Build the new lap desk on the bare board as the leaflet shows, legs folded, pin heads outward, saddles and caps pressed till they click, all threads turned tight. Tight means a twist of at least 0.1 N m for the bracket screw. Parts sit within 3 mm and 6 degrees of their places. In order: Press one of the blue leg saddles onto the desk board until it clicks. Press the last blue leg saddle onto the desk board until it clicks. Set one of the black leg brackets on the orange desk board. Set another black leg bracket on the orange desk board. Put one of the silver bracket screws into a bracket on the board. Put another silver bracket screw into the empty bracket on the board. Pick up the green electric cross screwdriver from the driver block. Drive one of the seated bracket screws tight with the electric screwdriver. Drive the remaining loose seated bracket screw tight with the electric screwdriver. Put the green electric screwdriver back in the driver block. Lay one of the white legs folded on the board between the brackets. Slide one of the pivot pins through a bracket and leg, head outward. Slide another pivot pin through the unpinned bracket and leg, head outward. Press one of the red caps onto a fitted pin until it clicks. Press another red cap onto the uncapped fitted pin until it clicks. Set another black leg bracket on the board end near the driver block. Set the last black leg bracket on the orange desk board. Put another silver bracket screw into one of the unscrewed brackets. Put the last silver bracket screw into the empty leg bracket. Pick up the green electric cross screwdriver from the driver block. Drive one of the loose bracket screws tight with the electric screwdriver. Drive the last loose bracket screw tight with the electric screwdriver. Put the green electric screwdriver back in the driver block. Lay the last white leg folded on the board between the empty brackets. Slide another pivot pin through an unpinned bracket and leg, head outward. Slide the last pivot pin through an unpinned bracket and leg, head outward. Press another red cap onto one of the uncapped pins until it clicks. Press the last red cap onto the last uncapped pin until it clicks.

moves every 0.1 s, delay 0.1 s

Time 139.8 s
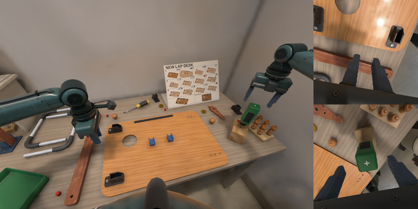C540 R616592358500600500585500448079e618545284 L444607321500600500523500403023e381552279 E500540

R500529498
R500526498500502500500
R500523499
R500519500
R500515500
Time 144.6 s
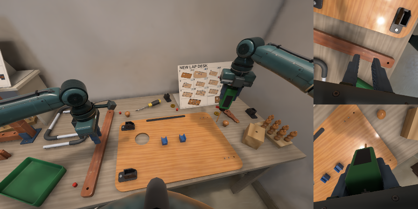C540 R582587362500600500596500472042e609545293 L444607321499600500523500403023e381552278 E500540

B493534542
B492536545
B492538546
B492538547
B492538547
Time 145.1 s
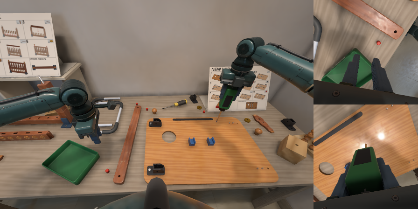C540 R582587362500600500596500472042e609545293 L444607321500600500523500403023e381552278 E500540

B492537546
B492536544
B492535542
B493533540
B494529536
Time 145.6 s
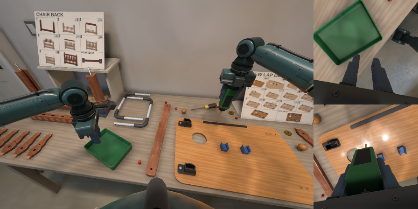C540 R582587362500600500596499472042e609545293 L444607321500600500523500403023e381552278 E500540

B495525531
B496521526
B497516520
B498512515
B499507509
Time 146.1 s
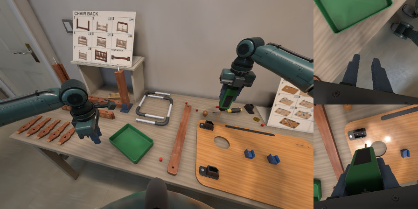C540 R582587362501600500596499472042e609545293 L444607321500600500523500403023e382552278 E500540

hold
hold
hold
hold
hold
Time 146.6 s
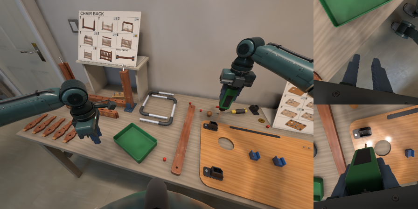C540 R582587362500600500596500472042e609545293 L444607321500600500523500403023e381552278 E500540

R490515505
R483529509501501500500
R485524507
R494507503
hold
